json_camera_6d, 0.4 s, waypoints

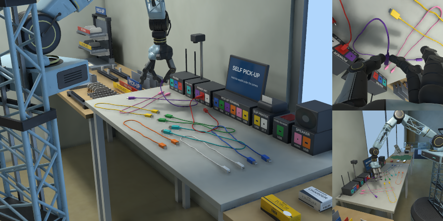R -20 -154 2157, 5 91 41, -99 -2 16, 7, tips 0 -17 175, 30 95 176, 0 13 177, -30 94 176. Base. Camera 705, -4 -94 -33
{"arm": {"position": [-0.020, -0.154, 2.157], "rotation": [-0.150, 0.412, -0.899, -0.988, -0.021, 0.155], "gripper": 0.007, "thumb": [0.000, -0.017, 0.175], "index": [0.030, 0.095, 0.176], "middle": [0.000, 0.013, 0.177], "ring": [-0.030, 0.094, 0.176]}, "base": [0.000, 0.000, 0.000]}

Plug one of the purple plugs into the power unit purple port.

{"arm": {"position": [0.057, -0.109, 2.160], "rotation": [-0.735, 0.339, -0.588, -0.669, -0.218, 0.711], "gripper": 0.000, "thumb": [0.000, -0.002, 0.169], "index": [0.030, 0.095, 0.176], "middle": [0.000, -0.010, 0.166], "ring": [-0.030, 0.094, 0.176]}, "base": [0.000, 0.000, 0.000]}
